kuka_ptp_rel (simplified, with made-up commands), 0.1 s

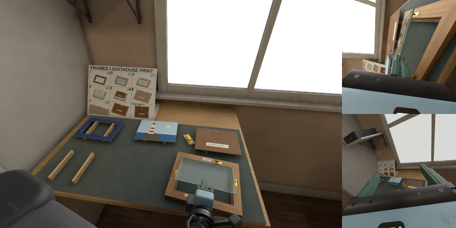R joints 75 41 -20 133 -116 69 34, 437 -133 519, 71 69 -11, 69 -72 -7, 110. L joints 12 2 -43 114 -55 -67 144, 452 77 80, 93 18 -32, -32 -6 -95, 1. Torso joints 497. Base. Head 26 35. Camera 120 39 589, 74 36 -57, 44 -90 0

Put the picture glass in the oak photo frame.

L: PTP_REL {A1 -0.05, A2 -0.08, A3 -0.02, A4 -0.50, A5 -0.27, A6 0.29, A7 0.42}
L: GRIP(0.0)
